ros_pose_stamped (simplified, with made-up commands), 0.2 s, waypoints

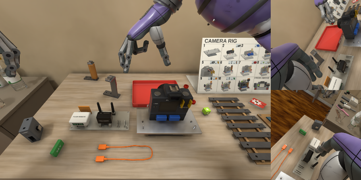R 479 -29 288, -10 -14 -98, -2 99 -14, 96, tips 15 -12 123, 24 104 125, 7 106 125, -10 40 66. L 388 276 319, 0 0 -100, -77 64 0, 14, tips 15 -32 124, 23 -61 126, 7 -62 125, -10 -40 66. Base. Head 0 40. Camera 189 0 439, 77 0 -64, 0 -100 0
right_pose: {position: {x: 0.4794, y: -0.0294, z: 0.2883}, orientation: {x: 0.008, y: -0.996, z: 0.070, w: 0.053}}
right_gripper: {position: 0.0960}
right_thumb: {thumb_x: 0.0148, thumb_y: -0.0122, thumb_z: 0.1230}
right_index: {index_x: 0.0236, index_y: 0.1043, index_z: 0.1248}
right_middle: {middle_x: 0.0065, middle_y: 0.1056, middle_z: 0.1254}
right_ring: {ring_x: -0.0098, ring_y: 0.0401, ring_z: 0.0659}
left_pose: {position: {x: 0.3875, y: 0.2762, z: 0.3189}, orientation: {x: -0.424, y: 0.906, z: -0.001, w: 0.000}}
left_gripper: {position: 0.0142}
left_thumb: {thumb_x: 0.0145, thumb_y: -0.0321, thumb_z: 0.1239}
left_index: {index_x: 0.0235, index_y: -0.0611, index_z: 0.1255}
left_middle: {middle_x: 0.0065, middle_y: -0.0616, middle_z: 0.1252}
left_ring: {ring_x: -0.0100, ring_y: -0.0403, ring_z: 0.0658}
base: {forward: 0.0000, left: 0.0000, turn_left: 0.000}
head: {pan: 0.000, tilt: 0.698}

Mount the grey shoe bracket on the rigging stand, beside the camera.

right_pose: {position: {x: 0.4834, y: -0.0254, z: 0.2863}, orientation: {x: 0.008, y: -0.996, z: 0.070, w: 0.053}}
right_gripper: {position: 0.0928}
right_thumb: {thumb_x: 0.0148, thumb_y: -0.0031, thumb_z: 0.1250}
right_index: {index_x: 0.0236, index_y: 0.0993, index_z: 0.1258}
right_middle: {middle_x: 0.0065, middle_y: 0.1006, middle_z: 0.1254}
right_ring: {ring_x: -0.0098, ring_y: 0.0404, ring_z: 0.0652}
left_pose: {position: {x: 0.3870, y: 0.2764, z: 0.3192}, orientation: {x: -0.424, y: 0.906, z: -0.001, w: 0.000}}
left_thumb: {thumb_x: 0.0145, thumb_y: -0.0322, thumb_z: 0.1239}
left_index: {index_x: 0.0229, index_y: -0.0610, index_z: 0.1256}
left_ring: {ring_x: -0.0100, ring_y: -0.0404, ring_z: 0.0649}
base: {forward: -0.0001, left: -0.0002, turn_left: 0.000}
